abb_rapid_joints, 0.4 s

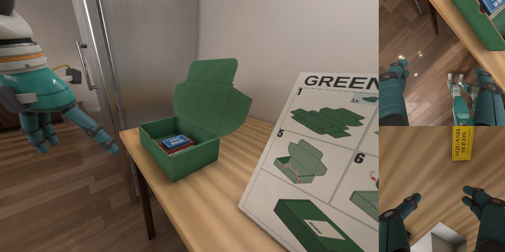R joints 79 120 -107 88 -66 60 -24, 231 -690 123, 0 -3 -100, -100 1 -1, 82, tips 0 -51 146, 12 49 147, -12 48 146. L joints 62 79 -54 129 -106 81 -25, 402 267 129, 23 0 -97, 1 -100 0, 126, tips 0 75 145, 12 -74 146, -12 -74 146. Torso joints 481. Base. Head 8 23. Camera 200 13 272, 91 13 -39, 14 -99 0
T_ROB_R: MoveAbsJ [79.4,119.9,-106.6,87.6,-66.4,60.2,-23.8], vmax, fine, tool0;
T_ROB_R: g_MoveTo 81.9;
T_ROB_R: Set_thumb [0.0,-50.5,145.8];
T_ROB_R: Set_index [11.5,48.7,146.6];
T_ROB_R: Set_middle [-11.5,48.3,146.1];
T_ROB_L: MoveAbsJ [61.5,78.7,-54.2,128.7,-106.1,81.1,-24.6], vmax, fine, tool0;
T_ROB_L: g_MoveTo 126.1;
T_ROB_L: Set_thumb [0.0,75.0,145.5];
T_ROB_L: Set_index [11.5,-74.1,146.4];
T_ROB_L: Set_middle [-11.5,-74.4,146.3];
Set_torso [481.0];
Set_base [0.0,0.0,0.0];
Set_head [8.0,23.0];

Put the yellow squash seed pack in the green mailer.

T_ROB_R: MoveAbsJ [71.5,109.6,-120.2,67.6,-42.6,50.2,-48.3], vmax, fine, tool0;
T_ROB_R: g_MoveTo 82.2;
T_ROB_R: Set_index [11.5,49.3,146.5];
T_ROB_R: Set_middle [-11.5,48.6,146.1];
T_ROB_L: Set_thumb [0.0,75.0,144.9];
T_ROB_L: Set_index [11.5,-74.2,146.2];
T_ROB_L: Set_middle [-11.5,-74.3,146.3];
Set_base [0.2,0.1,0.0];
Set_head [7.8,23.0];
